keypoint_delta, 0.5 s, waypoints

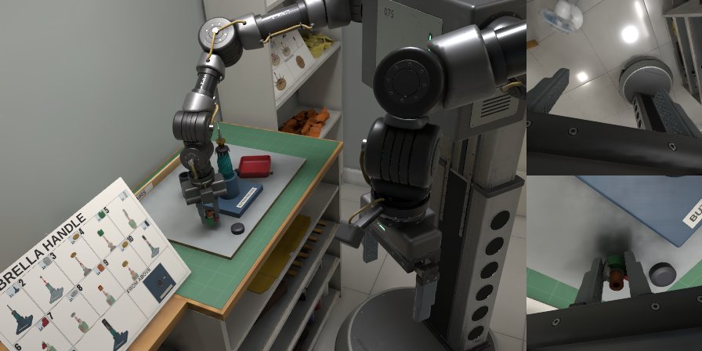R -232 856 1085, 0 100 0, 95 0 31, 27. L 130 521 488, 0 100 0, -38 0 93, 110. Base. Camera 902, -5 56 83, 100 10 0

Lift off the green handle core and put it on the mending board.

R501520500507500503489500497 L500501499501499500501499500 B500500500
